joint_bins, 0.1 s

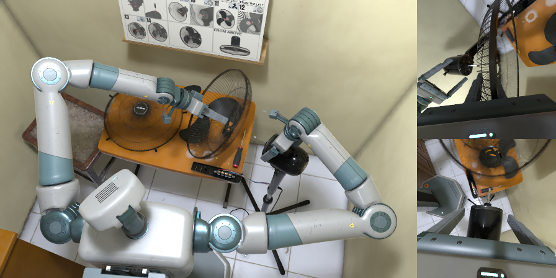R joints 100 85 -76 129 -73 93 -7, 425 -405 1023, 17 19 -97, 80 -59 2, 128. L joints 122 11 -114 109 -60 19 44, 505 -205 1048, 3 -72 -69, 63 55 -54, 24. Torso joints 627. Base. Camera -163 -246 2259, 43 6 -90, 8 -100 -3

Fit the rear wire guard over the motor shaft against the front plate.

133 119 119 127 125 125 135 255 128 128 128 128 128 128 128 1 127 128 128 128
